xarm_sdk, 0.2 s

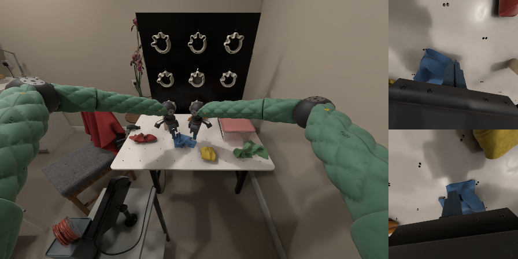R 860 26 44, 2 8 -100, -98 21 0, 0. L 866 165 43, 4 -8 -100, 92 39 0, 2. Base. Head 2 36. Camera 155 5 637, 80 3 -60, 4 -100 0
right.set_servo_cartesian([860.4, 26.3, 43.6, 180.0, 4.8, -102.2])
right.set_gripper_position(0)
left.set_servo_cartesian([865.7, 164.8, 43.0, 179.8, 5.2, 112.8])
left.set_gripper_position(14)
base.move(0.0, 0.0, 0.0)
head.move(2.0, 36.1)

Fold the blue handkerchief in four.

right.set_servo_cartesian([858.9, 26.2, 53.8, 179.8, 4.7, -102.2])
left.set_servo_cartesian([864.9, 164.3, 53.5, 179.9, 5.2, 112.8])
left.set_gripper_position(22)
base.move(-0.1, 0.0, 0.0)
head.move(1.9, 36.0)
